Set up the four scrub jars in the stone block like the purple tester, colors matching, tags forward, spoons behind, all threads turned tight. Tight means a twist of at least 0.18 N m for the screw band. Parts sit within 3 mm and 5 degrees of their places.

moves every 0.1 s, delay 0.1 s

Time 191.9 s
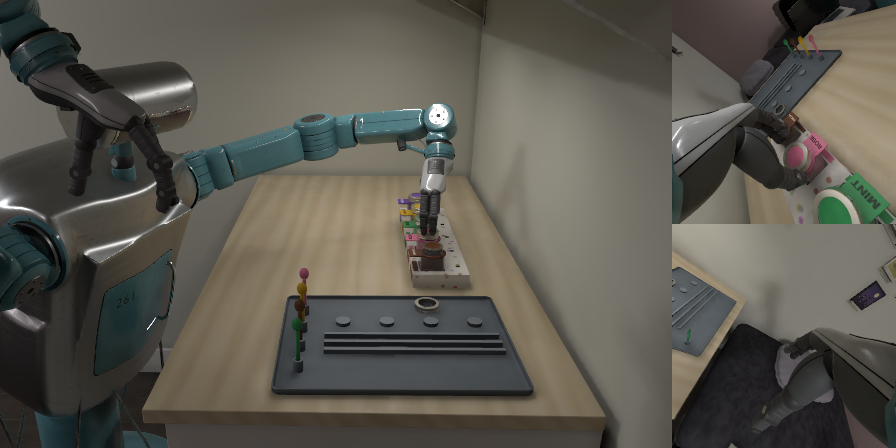C521 R441553411500600500594500467096t515488623i521606624m504606625e382558386 L547618559500600499513501599057t515489625i524418625m506418625e486580599

L496494468500483500500
L495498466500481500500e494494509
L495500466500481500500e494490506
L495501466500480500500e496492503
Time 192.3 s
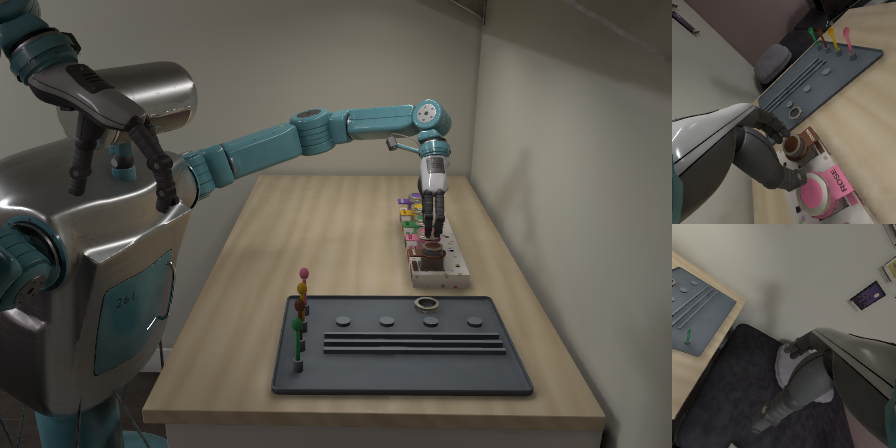C521 R441553411500600500594500467096t515488623i521606624m504606625e382558386 L545615545500600500489500599057t515489625i524418625m506418625e484577603

L495502466499480500500e498492500
L495504466499481500500
L495504466499481500500
L495507466500481500500
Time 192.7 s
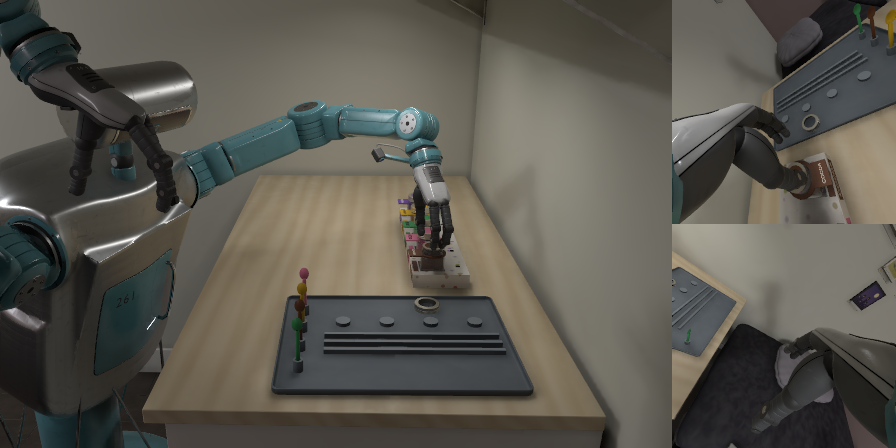C521 R441553411500600500594500467096t515488623i521606624m504606625e381558386 L543616531500600500461500592057t515489625i524418625m506418625e484573601

L496508467500480500500
L495511468499480500500e503485482
L496514469499481500500e503484479
L496520473500482500500e505491479
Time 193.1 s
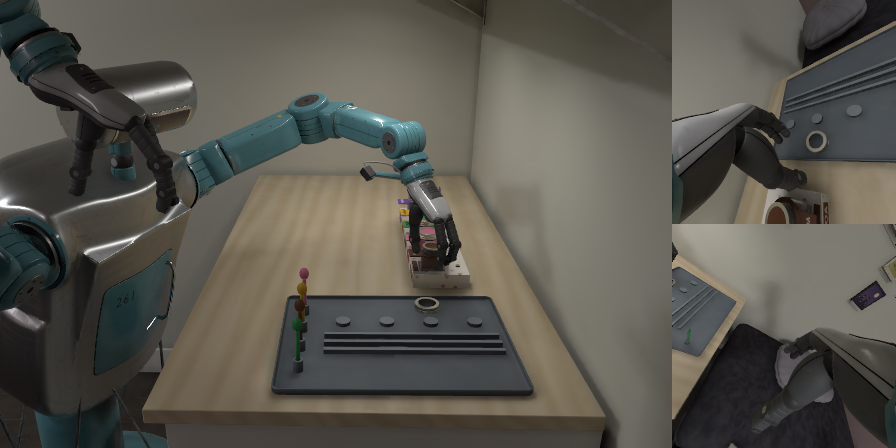C521 R441553411500600500594500467096t515488623i521606624m504606625e382558386 L541621517500600500437500577057t515489625i524418625m506418625e485568593

L497522478500483500500e507500482
L498523487500488500500
L499520494499494500500
L500513499
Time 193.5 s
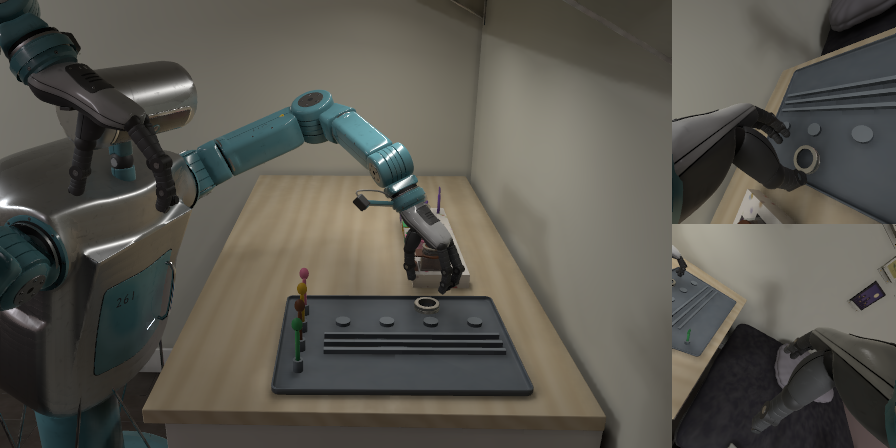C521 R441553411500600500594500467096t515488623i521606624m504606625e382558386 L541630509500600501423500563057t515489625i524418625m506418625e488568588

L500507500
hold
L500501500
hold
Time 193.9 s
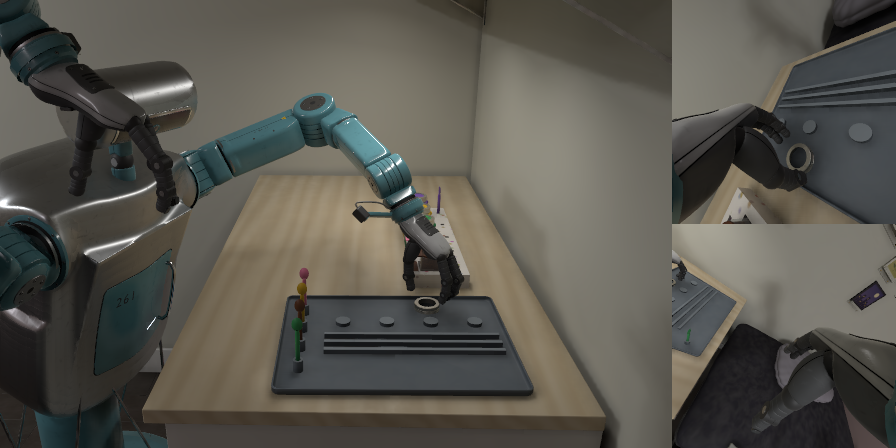C521 R441553411500600500594500467096t515488623i521606624m504606625e382558386 L541632509500600500422500563057t515489625i524418625m506418625e488569588

hold
L500505500
L500509500
L500512500
L499512500t500497500i500503500m500503500
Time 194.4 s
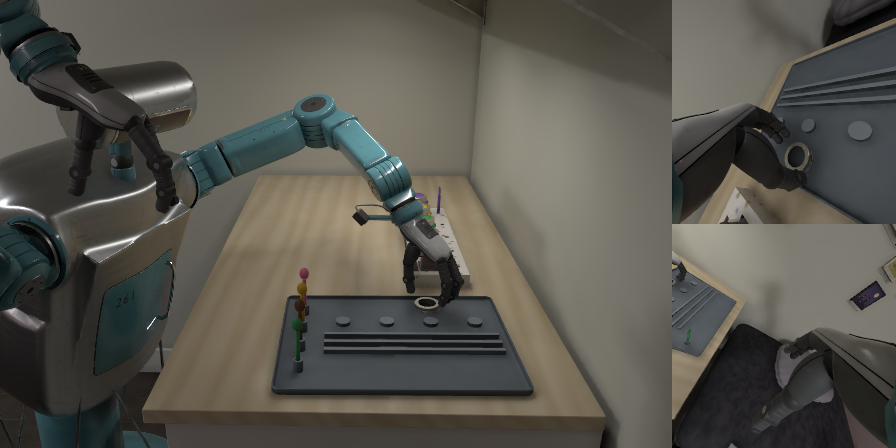C521 R441553411500600500594500467096t515488623i521606624m504606625e382558386 L541635509500600500422500563057t515489625i524418625m506418625e489571588

L500509500t500491500i500509500m500508500
L500505500t500488500i500512500m500512500
Lt500498500i499501500m500501500
L500501500t500492498i499503499m500503499
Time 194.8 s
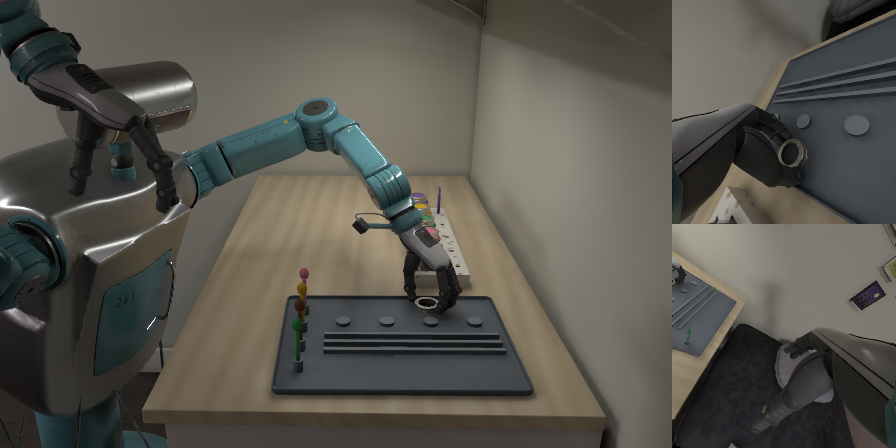C521 R441553411500600500594500467096t515488623i521606624m504606625e382558386 L541638509500600500422500563042t515482625i524426626m506426626e489572587

Lt501484497i499506499m500506498
Lt501480496i499510498m500509497
Lt502483496
Lt502481496i499511498m500511497
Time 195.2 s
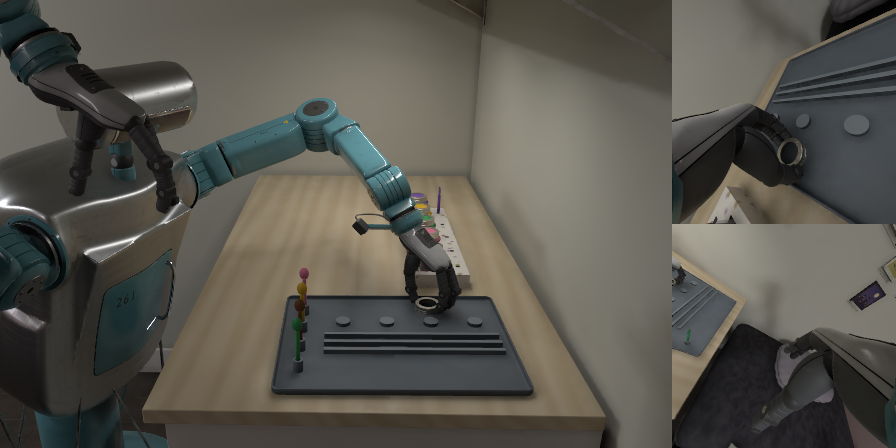C521 R441553411500600500594500467096t515488623i521606624m504606625e382558386 L541638509500600500422500563040t515480624i524426625m506425625e489572587

Lm500510498
hold
hold
hold
L500493500500499500500
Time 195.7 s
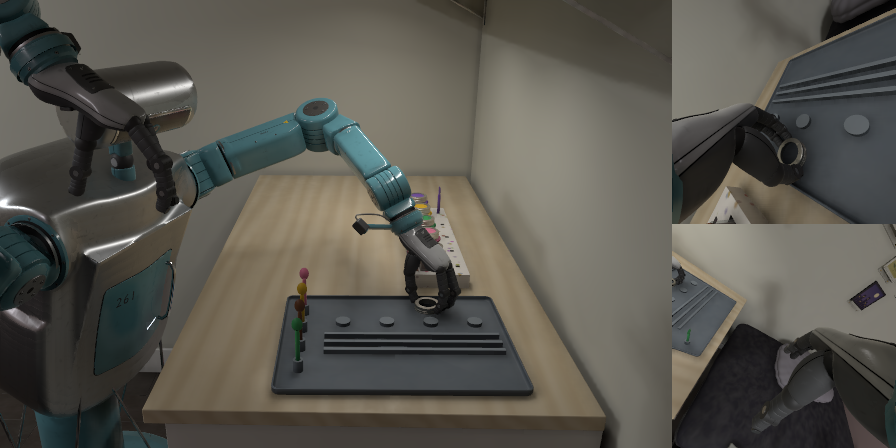C521 R441553411500600500594500467096t515488623i521606624m504606625e382558386 L541638509500600500422500563039t515480624i524426625m506426625e489572587

L500486501500497500500
L501482505500492500500
L502482508500486500500
L502485509500482500500e497493501
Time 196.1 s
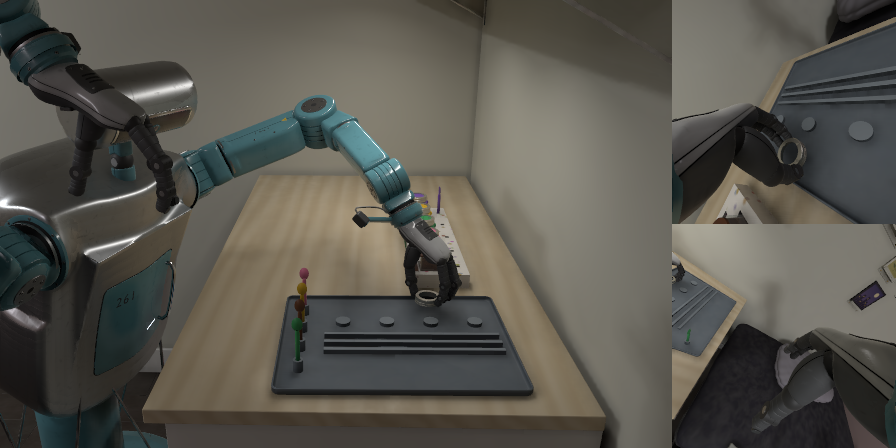C521 R441553411500600500594500467096t515488623i521606624m504606625e382558386 L541633510500600500417500556039t515480624i524426625m506426625e488569588

L502487509500481500500
L502489511500480500500
L502488511500481500500
L502490511501481500500
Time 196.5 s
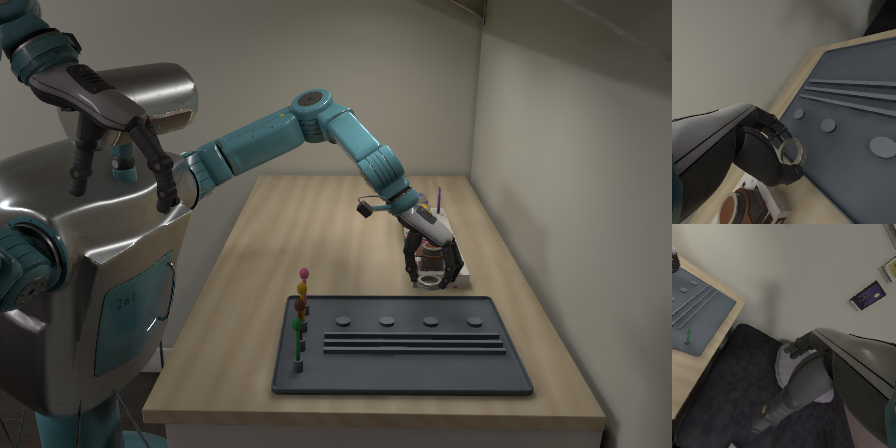C521 R441553411500600500594500467096t515488623i521606624m504606625e382558386 L542627515500600499405500530039t515480624i524426625m506426625e486566588

L503490511501481500500
L502491511500480500500e501499496
L502491512500480500500
L502491512500481500500
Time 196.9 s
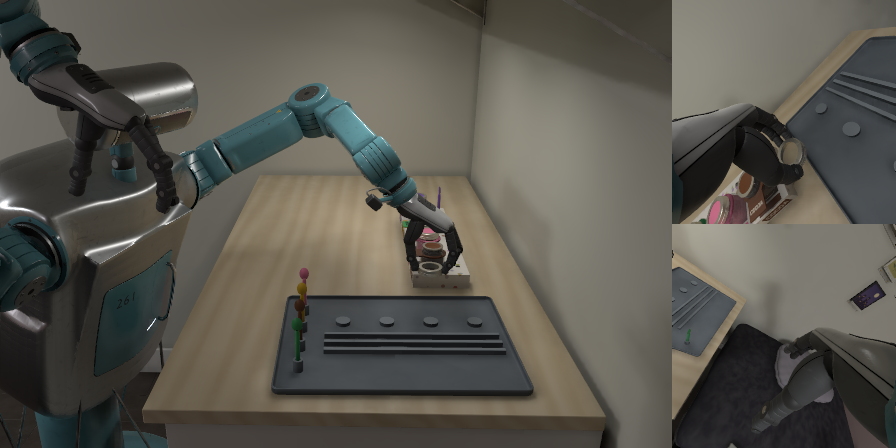C521 R441553411500600500594500467096t515488623i521606624m504606625e382558386 L543623519500600500400500502039t515480624i524426625m506426625e486564586

L503491512500481500500
L503491512500481500500
L502491512501481500500
L502491512501481500500
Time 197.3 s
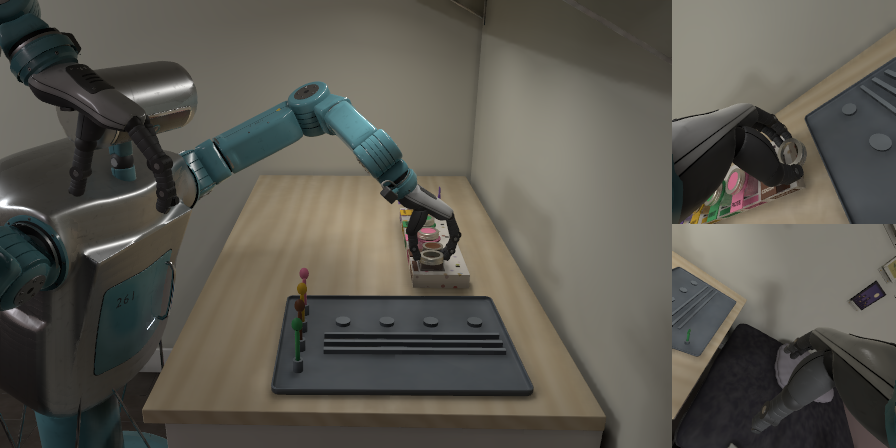C521 R441553411500600500594500467096t515488623i521606624m504606625e382558386 L544619525500600500403500474039t515480624i524426625m506426625e486562584

L503492512500481500500
L503492513500481500500e499494491
L503492513500481500500e499493489
L502493513500480500500
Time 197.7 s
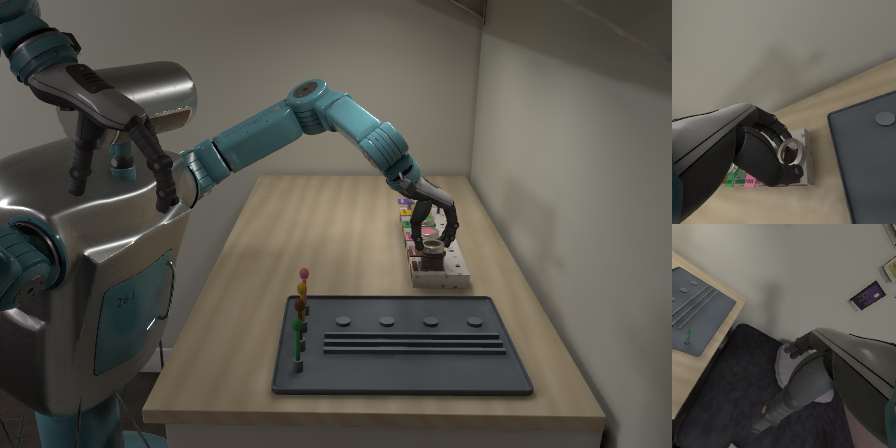C521 R441553411500600500594500467096t515488623i521606624m504606625e382558386 L545616530500600500414500448039t515480624i524426625m506426625e486560580

L503494514500480500500
L503495514500481500500
L503496514500481501500
L503500514501481500500
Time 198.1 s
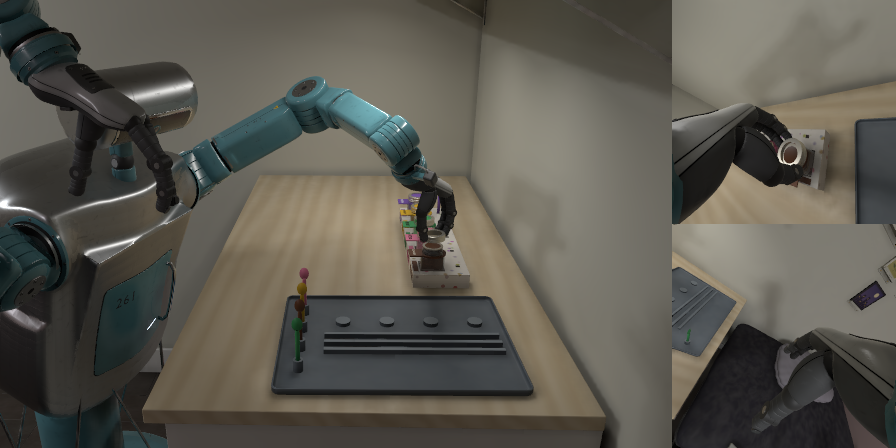C521 R441553411500600500594500467096t515488623i521606624m504606625e382558386 L546613536500600499433500426039t515480624i524426625m506426625e486560577

L503505514501482500500
L502511510500487500500
L501514505500492500500
L500512502
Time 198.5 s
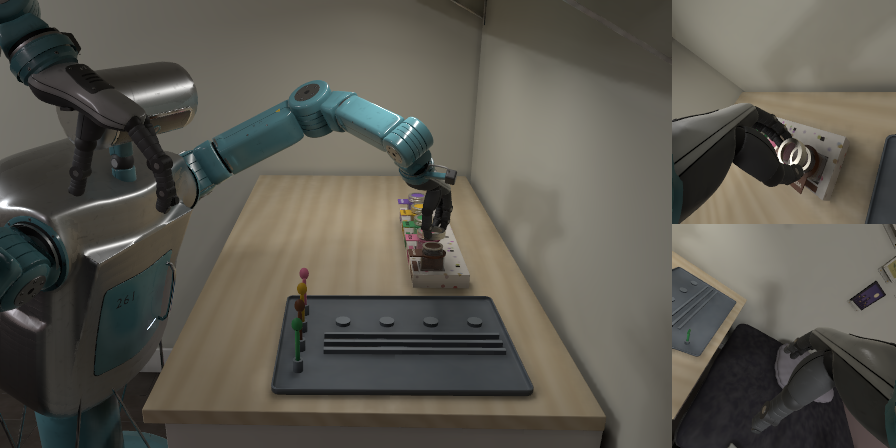C521 R441553411500600500594500467096t515488623i521606624m504606625e382558386 L547616541500600500451500413039t515480624i524426625m506426625e488562575

L500507501e500499498
L500503500500500500500e499498499
hold
hold
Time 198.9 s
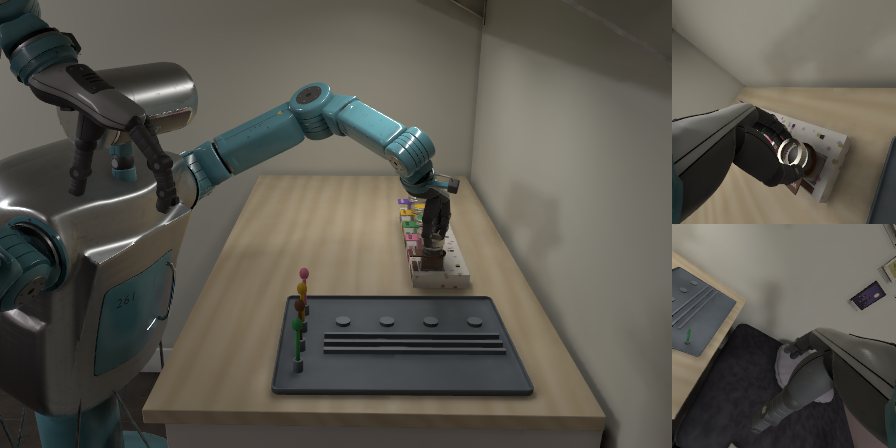C521 R441553411500600500594500467096t515488623i521606624m504606625e382558386 L547619541500600500453500412039t515480624i524426625m506426625e488562575

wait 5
L500504499
L500507499
L500508499
L499506500
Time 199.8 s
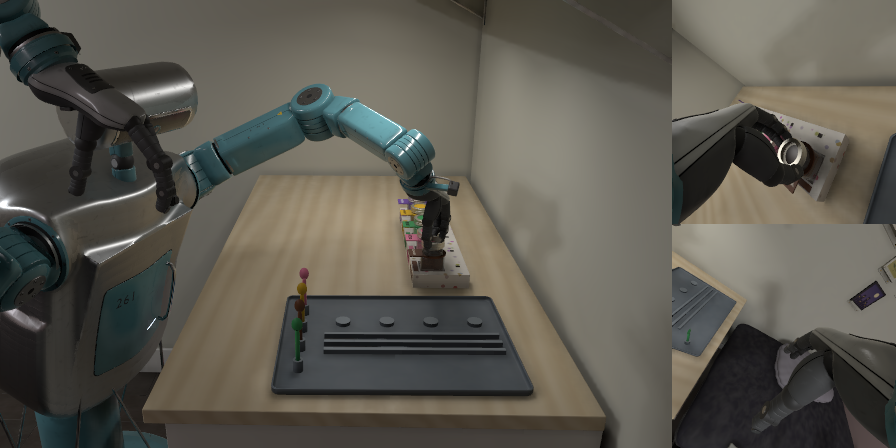C521 R441553411500600500594500467096t515488623i521606624m504606625e382558386 L547620541500600500453500412039t515480624i524426625m506426625e489563574

hold
L500501500
hold
hold
L500501500500512500500
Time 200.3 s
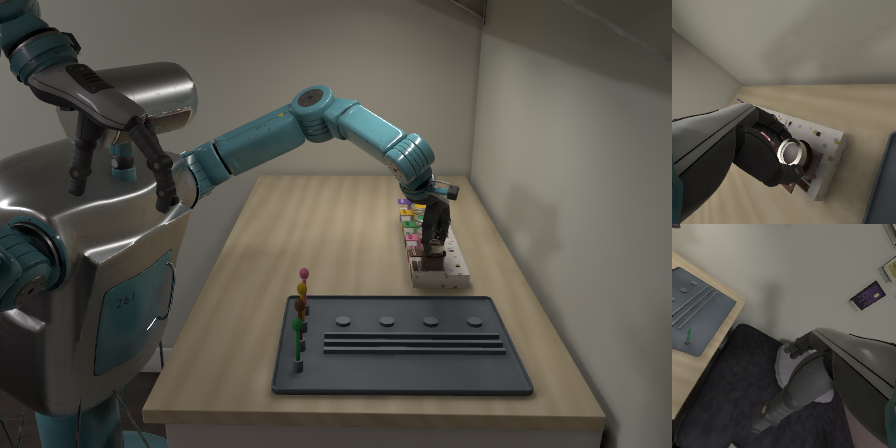C521 R441553411500600500594500467096t515488623i521606624m504606625e382558386 L547621541500600500453500412039t515480624i524426625m506426625e489564575

L500501500500525500500
L500501500500539500500
L500501500500548500500
L500501500499553500500
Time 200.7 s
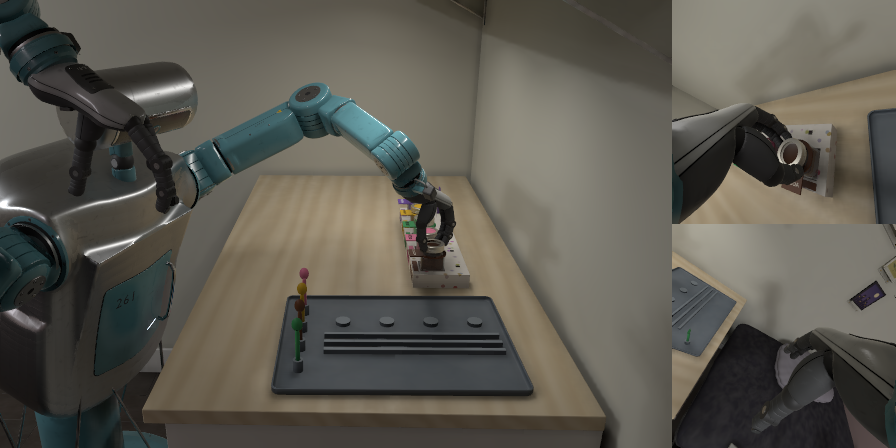C521 R441553411500600500594500467096t515488623i521606624m504606625e382558386 L547622541500600501416500446039t515480624i524426625m506426625e486564588

L500501500499555500500
L500501499500555500500
L500501499500554500500
L500501500500552500500
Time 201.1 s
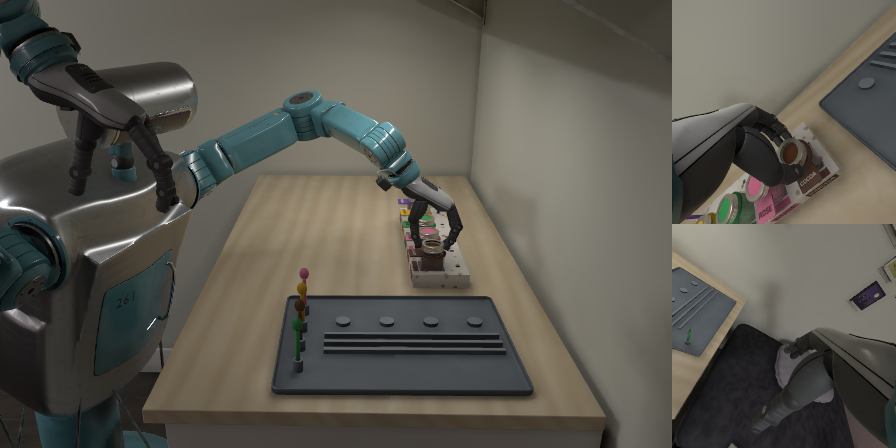C521 R441553411500600500594500467096t515488623i521606624m504606625e382558386 L546622541500600501402500521039t515480624i524426625m506426625e480572606

L500501500499549500500e495516514
L500501500499548500500
L501501499499548500500e508520496
L501501500500549500500e514523487
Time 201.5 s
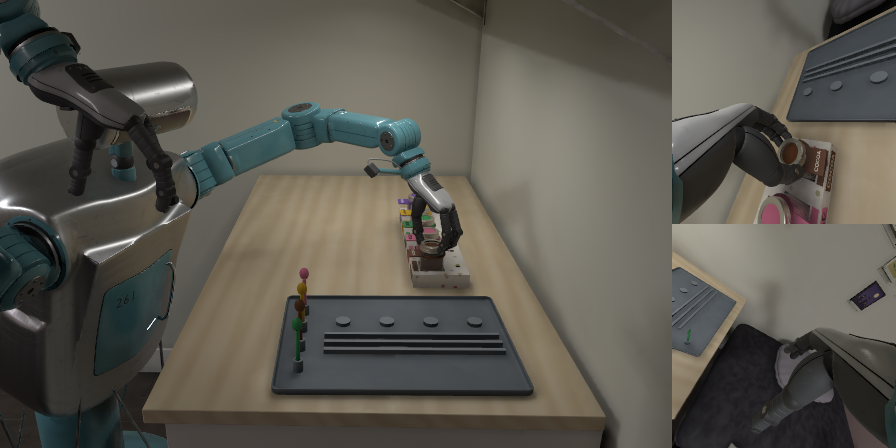C521 R441553411500600500594500467096t515488623i521606624m504606625e382558386 L547622541500600500439500579039t515480624i524426625m506426625e481579608

L500501500500551500500
L500501499500549500500t501489498i499505499m500505498
L500501499500541500500t500499500i500501500m500501500
L500501499500528500500t500501500i500499500m500499500
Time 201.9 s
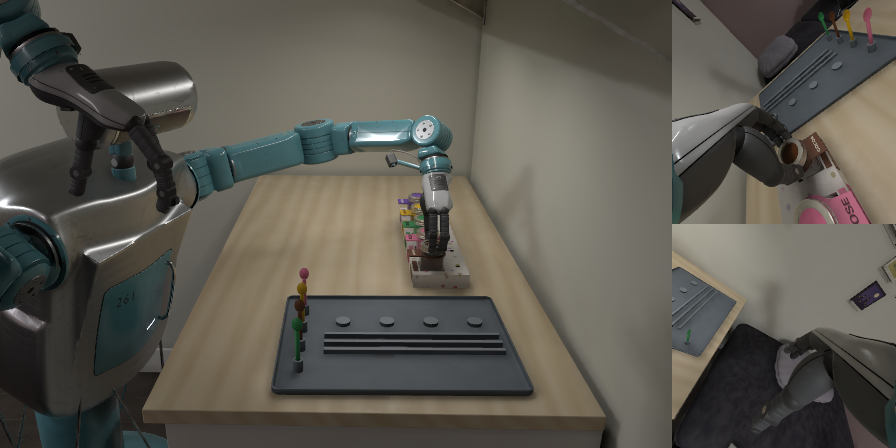C521 R441553411500600500594500467096t515488623i521606624m504606625e382558386 L547622541500600500502500600041t516482624i524426625m506426625e489585596

L500501499500513500500t500501500i500498500m500498500
Lt500501500i500497500m500497500
Lt500501500i500497500m500497500
L500500500t499503500i500496500m500495500
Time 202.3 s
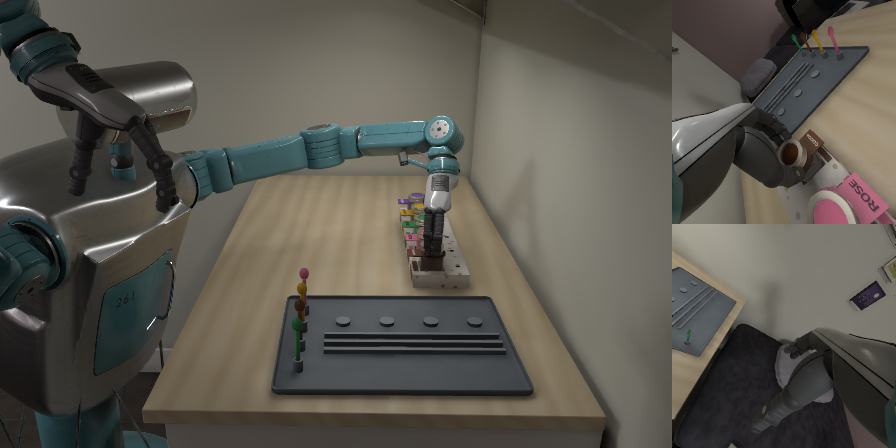C521 R441553411500600500594500467096t515488623i521606624m504606625e382558386 L547622541500600500514500599046t516485624i524424625m506423625e490585593

Lt499503500i500496500
hold
L500500501t500501500
hold
L500500501
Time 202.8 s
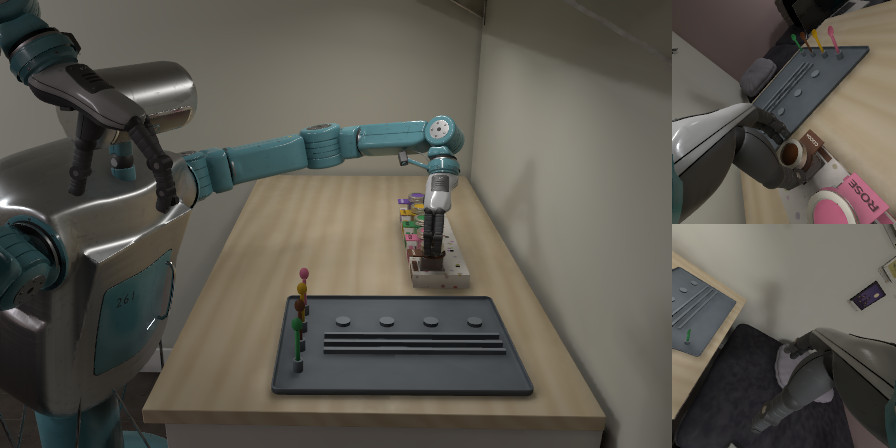C521 R441553411500600500594500467096t515488623i521606624m504606625e382558386 L547622541500600500514500599053t515487624i524420625m506420625e490585593

L500500501
hold
L500500501500501500500
Lt500499500
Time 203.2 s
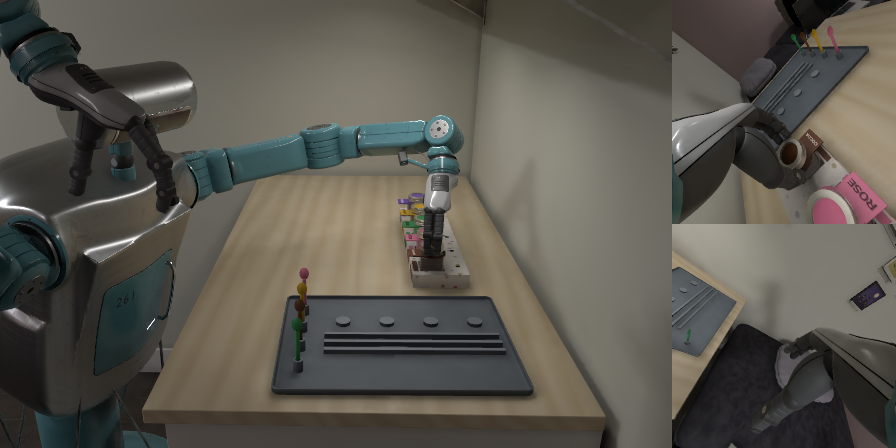C521 R441553411500600500594500467096t515488623i521606624m504606625e382558386 L547622541500600500514500599053t515487624i524420625m506420625e490585593

L500500500500499500500
L500500500500489500500
L500500500500477500500
L500500500500463500500e484495533
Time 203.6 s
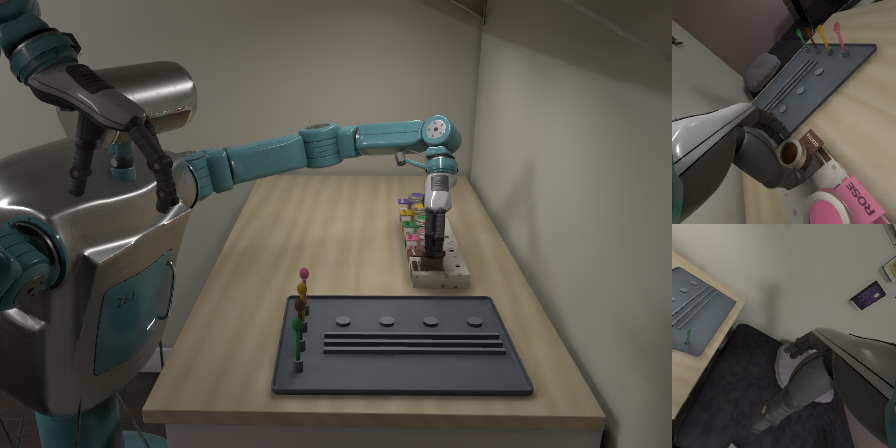C521 R441553411500600500594500467096t515488623i521606624m504606625e382558386 L547622541500600500498500600052t515487624i524420625m506420625e488585598

L500500500500452500500
L500500500500449500500
L500499500499450500500
L499499499499451500500e491485508
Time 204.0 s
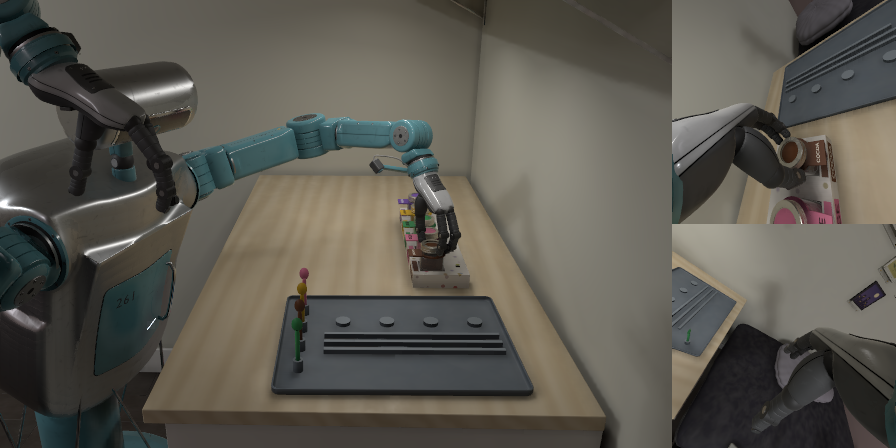C521 R441553411500600500594500467096t515488623i521606624m504606625e382558386 L547622541500600501434499575052t515486624i524420625m506420625e481582609

L499499499499451500500
L500499499500449500500
L501501500500447500500
L501500500500446499500e514484471
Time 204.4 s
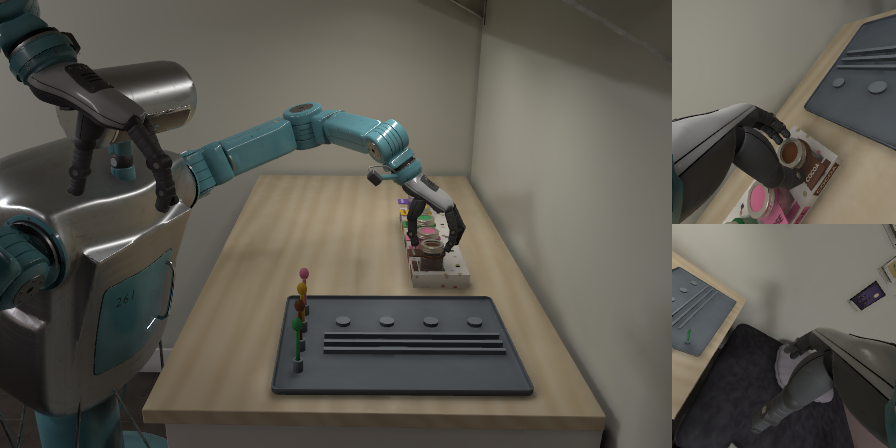C521 R441553411500600500594500467096t515488623i521606624m504606625e382558386 L546622541499600500401499511052t515486624i524420625m506420625e482576605

L501499500500446499500
L501499500500445500500e516486456
L500500500500445500500
L500500500500451500500t500494500i500506500m500505500
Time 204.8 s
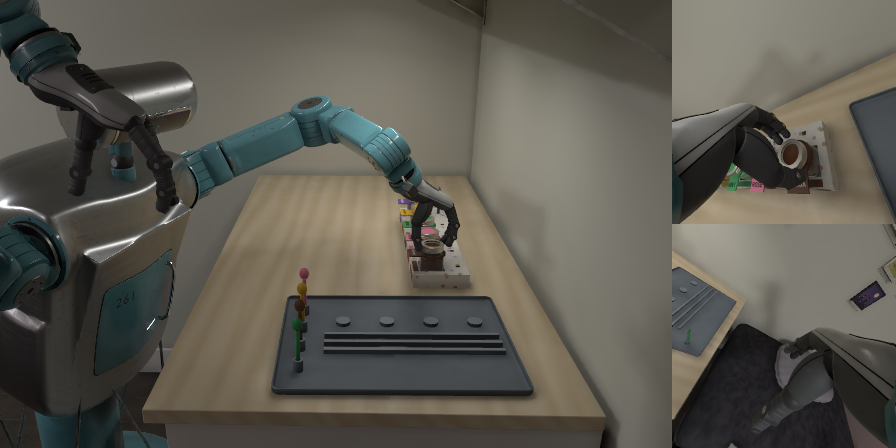C521 R441553411500600500594500467096t515488623i521606624m504606625e382558386 L547622541500600500422500438052t515486624i524420625m506420625e488570588

L499500499500461500500t500490500i500510500m500511500e510500462
L499501499500474501500t500495500i499502500m500502500
L500500500500488500500t501491498i499502499m500501499
L500501500t502484496i499505499m500504498
